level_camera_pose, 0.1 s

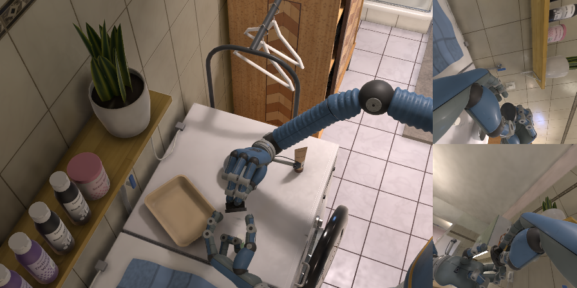R -31 1438 797, -45 20 -87, -23 -97 -11, 3, tips 27 62 196, 42 92 199, 11 90 198, -19 69 90. L -43 1455 729, 15 -31 94, 94 -25 -23, 79, tips 27 -23 198, 42 -128 200, 11 -128 200, -18 -65 105. Camera 1728, -5 82 57, 100 7 0
R492859449455520413477403489003t500500500i500500500m500500500r500500500 L489864432515469594594475477079t500500500i500500500m500500500r500500500

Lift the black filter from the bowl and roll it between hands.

R492859449455520413477403489000t502509497i499494498m500497499 L491864436506460592594471481081i500502500m500502500r500500502
